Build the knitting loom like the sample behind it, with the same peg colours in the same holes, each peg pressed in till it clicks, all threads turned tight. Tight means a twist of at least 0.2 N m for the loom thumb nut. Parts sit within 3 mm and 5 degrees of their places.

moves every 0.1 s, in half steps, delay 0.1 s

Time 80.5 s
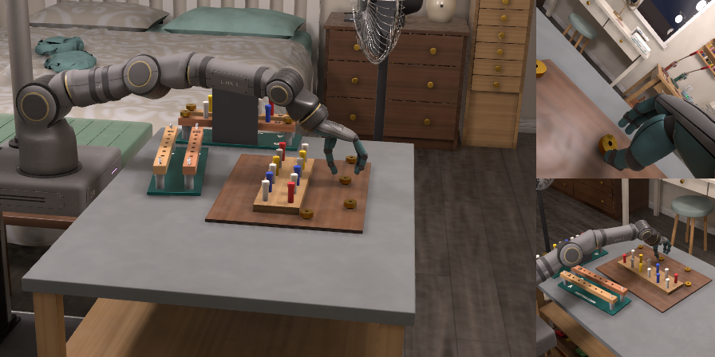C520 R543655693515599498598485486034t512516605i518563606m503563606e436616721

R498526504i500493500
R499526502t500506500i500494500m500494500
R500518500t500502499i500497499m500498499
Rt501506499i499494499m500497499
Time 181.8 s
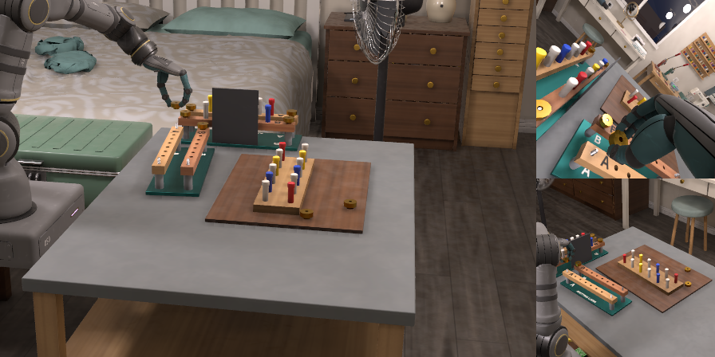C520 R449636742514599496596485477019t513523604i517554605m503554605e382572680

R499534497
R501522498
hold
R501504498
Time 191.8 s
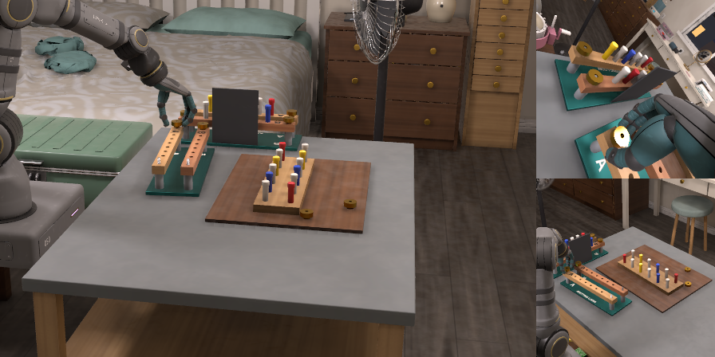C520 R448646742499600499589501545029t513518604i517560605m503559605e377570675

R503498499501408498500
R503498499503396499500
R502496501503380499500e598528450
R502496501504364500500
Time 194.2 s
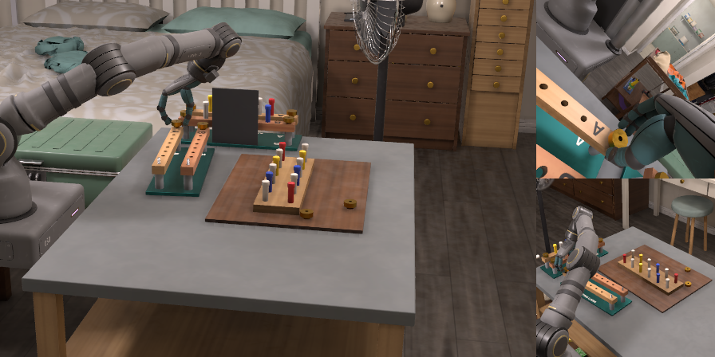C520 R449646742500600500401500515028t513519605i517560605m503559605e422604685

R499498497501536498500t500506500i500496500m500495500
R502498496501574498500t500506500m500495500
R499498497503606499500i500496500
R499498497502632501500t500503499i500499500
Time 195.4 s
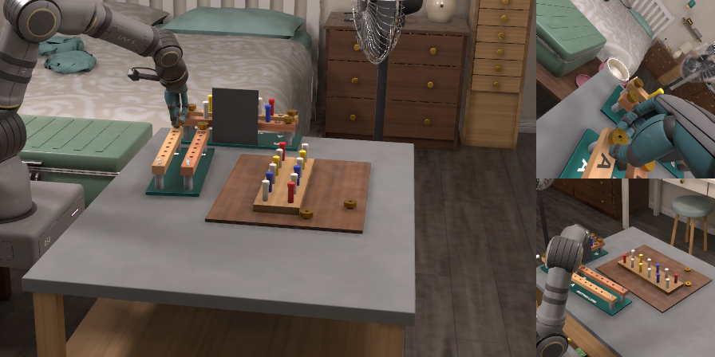C520 R449646742500600500531500595017t511524604i518555605m503554605e388572668

R500498500501598498500
R498498499503592499500
R500498500503590499500
R500500500500598500500
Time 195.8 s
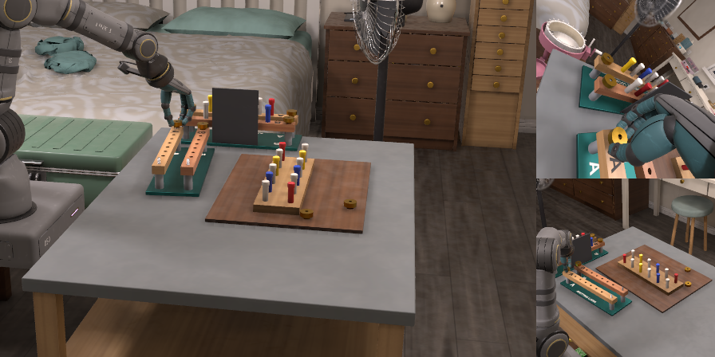C520 R449646742500600500578500563017t513525604i519556605m503554605e377570674

R502498501501612498500
R503498499499626497500
R504496500500636496500
R504498500500642496500
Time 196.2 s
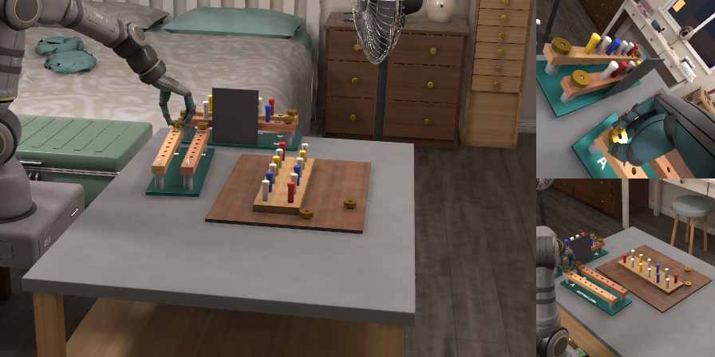C520 R449646742499600501600501508017t513525604i519556605m503554605e380571677

R504498500499646497500
R503498499499648497500
R504498497498648499500
R502498496498640499500
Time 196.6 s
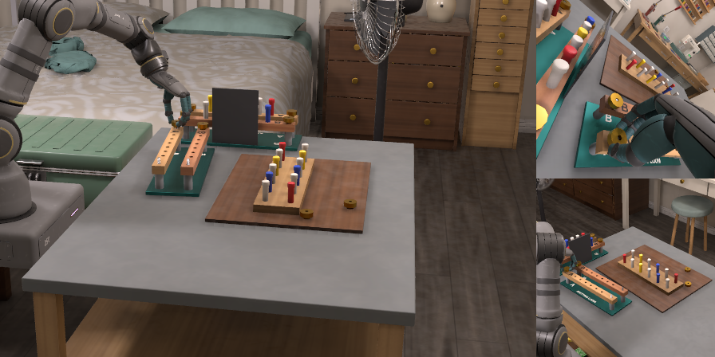C520 R449646742500600502575501434017t512524605i519555605m503553605e394578689

R502498496497626501500
R502498496497596501500t505517494i498491497
R502498496497558501500
hold
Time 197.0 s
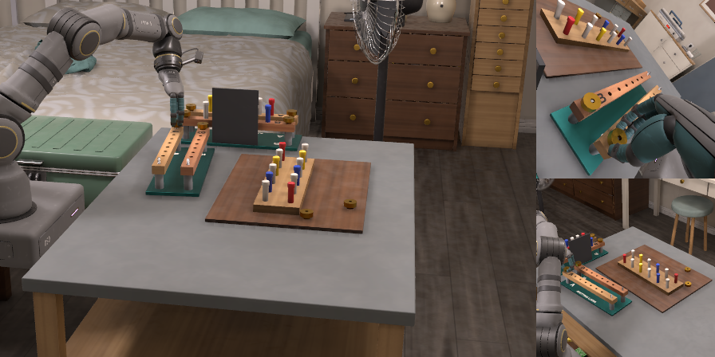C520 R449646742501600501512501401017t512524605i518555605m503553605e403590700

hold
hold
hold
R501498498
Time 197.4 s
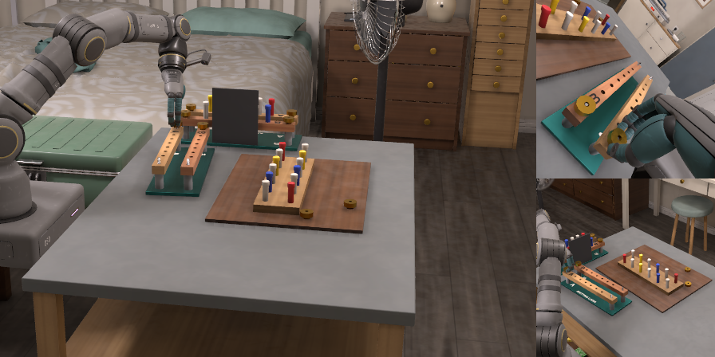C520 R449646742501600501501501400017t514524604i517555605m503552605e404592702

hold
hold
hold
R502498496500484500500t502510497i500494498m500498499
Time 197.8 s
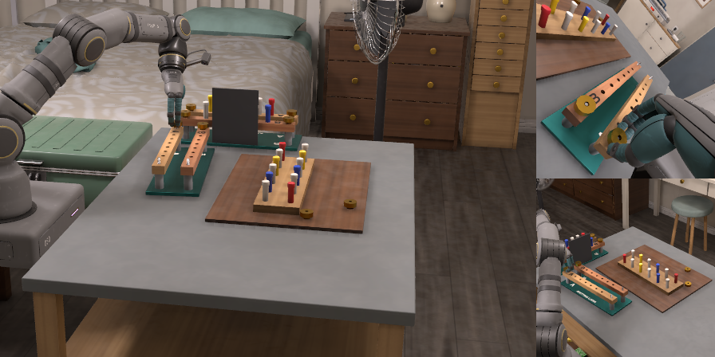C520 R449646742501600500501500400017t514524604i517555605m503552605e404593702

R504498495500464500500t500502500i500499500m500499500
R504498495500428500500t500499500i500501500m500501500
R504498497500394500500t500499500i500502500m500502500
R501498498498368499500t500499500i500502500m500503500
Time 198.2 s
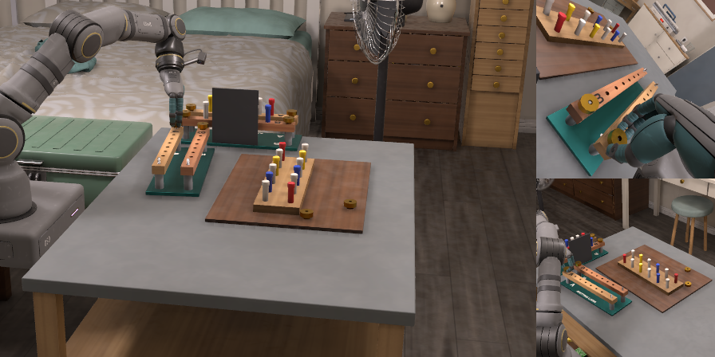C520 R449646742501600501517501401020t514522605i517556605m503553605e402589700

R498498499498356499500t500498500i500503500m500503500
R498498499498354499500i500502500
R496498498498354499500t499498499i499500500
R497500496498354499500i500499500
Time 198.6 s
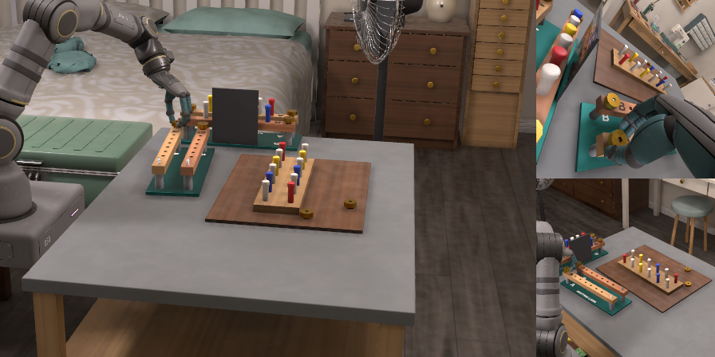C520 R450646742500600501581500441026t515519605i517559605m503556605e392577688

R496500498500356500500i501500500m500502500
R499500497500372500500t499500500m500503500
R500498500503388499500i501501500
R503496499504402497500
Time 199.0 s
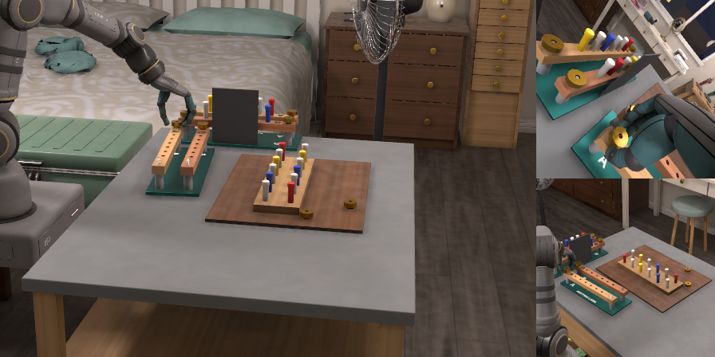C520 R449646742499600499598501518028t514518604i517559605m503558605e379570677

R503496499502408496500
R504496497502410496500
R504496500501412498500e535506479
R504498502501400498500
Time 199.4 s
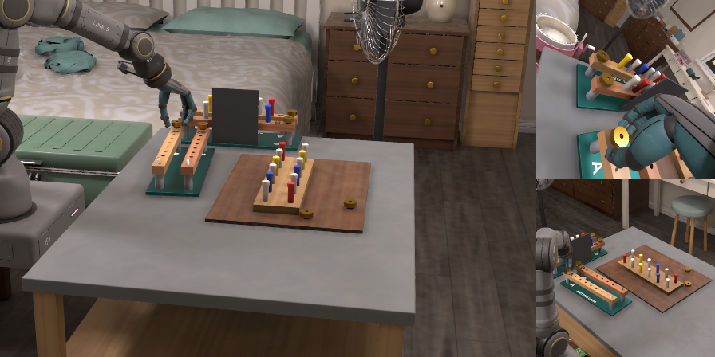C520 R449646742500600500576500566028t513519604i518560605m503560605e376570675

R502496501502384501500
R500496500503366499500
R501494498503356499500
R502496496503354499500
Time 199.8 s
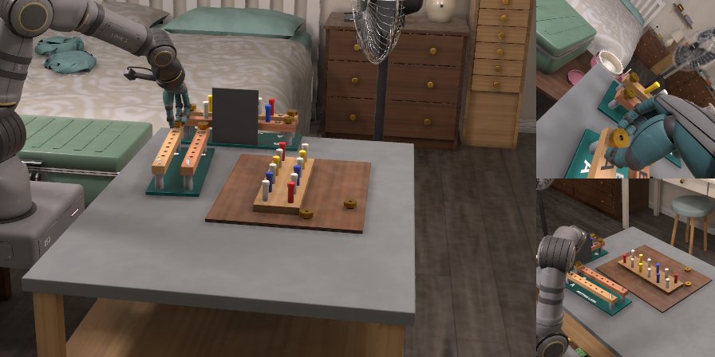C520 R449646742500600499524501597028t513519604i518559605m503560605e389573669

R502500496500354500500
R503502495500354500500
R502504496498354499500
R502502496498362499500
